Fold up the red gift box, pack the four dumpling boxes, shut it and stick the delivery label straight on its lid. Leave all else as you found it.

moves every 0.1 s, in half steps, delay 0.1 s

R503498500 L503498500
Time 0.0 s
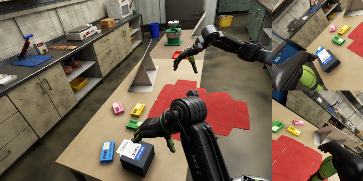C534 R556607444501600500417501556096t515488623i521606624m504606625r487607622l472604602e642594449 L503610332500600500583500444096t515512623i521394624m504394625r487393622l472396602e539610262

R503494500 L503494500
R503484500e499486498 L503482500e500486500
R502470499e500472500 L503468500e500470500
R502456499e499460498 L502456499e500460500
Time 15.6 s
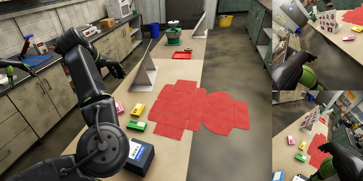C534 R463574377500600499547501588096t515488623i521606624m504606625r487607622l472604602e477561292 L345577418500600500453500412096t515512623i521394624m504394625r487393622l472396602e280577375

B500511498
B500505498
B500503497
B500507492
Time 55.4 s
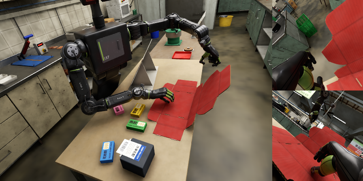C534 R535656448566575498575434497027t513515627i521557626m504557626r488557622l472560610e413635422 L602623480480598507408478532028t516482607i516423607m506456574r490460566l478461560e558563555

R496478501t502523499
Rt502524498
hold
R498498501t500507498 B500500501
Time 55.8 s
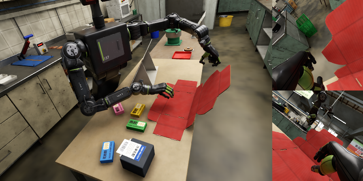C534 R534649448566576498575434498013t515529626i521557626m504557626r488557622l472560610e414633418 L602623480480598507408479532028t516482607i516423607m506456574r490460566l478461560e558563555

Rt500503499 B501503511
B502509528
B502515545
B502518555
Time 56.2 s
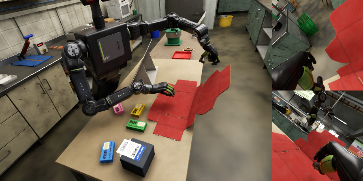C534 R536649450566575500575434499006t515536624i521557626m504557626r488557622l472560610e418633418 L603622484480598507407479530028t516482607i516423607m506456574r490460566l478461560e558563560

B502519558
B502517553
B502513541
B501507524
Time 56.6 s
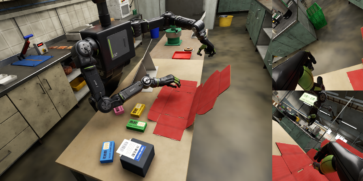C534 R549649472565576510575435512005t515536624i521557626m504557626r488557622l472560610e438633421 L609623516479598503403478514028t516482607i516423607m506456574r490460566l478461560e551563584

hold
hold
hold
hold
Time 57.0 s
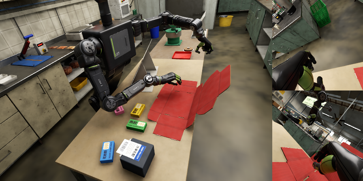C534 R551649479564575514574434516005t515536624i521557626m504557626r488557622l472560610e442633421 L609622527479598502403479508028t516482607i516423607m506456574r490460566l478461560e549563589

hold
hold
hold
hold
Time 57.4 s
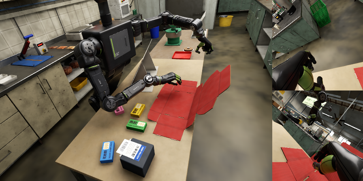C534 R552649480564575514574434516005t515536624i521557626m504557626r488557622l472560610e442633421 L610623528479598502403478508028t516482607i516423607m506456574r490460566l478461560e549563589

hold
Rt500495501i500507502m500497497r500499499
R498498501t499481503i498523503m501488485r501490492l502495497
Rt500464502i497538501m502484466r503480472l507482486
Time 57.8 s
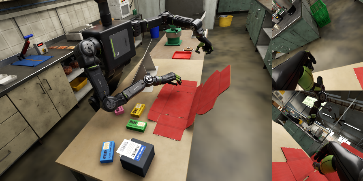C534 R552649479564575514574434516006t515536625i521558626m504556625r488557622l472560610e442633421 L609623527479598502403479508028t516482607i516423607m506456574r490460566l478461560e549563589

Rt500458498i496539497m502491457r503482454l508477466
Rt501469496i496527495m501499465r501494460l504485457
Rt500483496i497512496r500502475l500498469
Rr500502492l499503484
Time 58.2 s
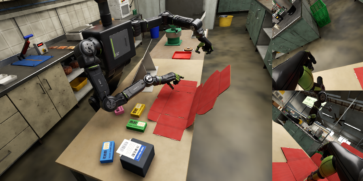C534 R552649480564575514574434516062t515494625i517601625m506542580r491537577l480536577e442633422 L610623527479598502403479508028t516482607i516423607m506456574r490460566l478461560e549563589

hold
Rr500501496l500500497
hold
hold
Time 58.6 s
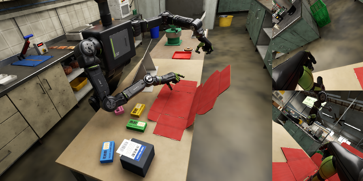C534 R552649480564575514574434516072t515488623i515605624m506543574r491539569l479539561e442633421 L610623527479598502403479508028t516482607i516423607m506456574r490460566l478461560e549563589

Li500500501
Lt501503507i500495509m500500508r500500503
Lt501512514i501485516m499494527r500502517l501502510
Lt499522516i502476515m498469546r497482545l500495533
Lt497525510i504481508m498446541r496444552l496466547
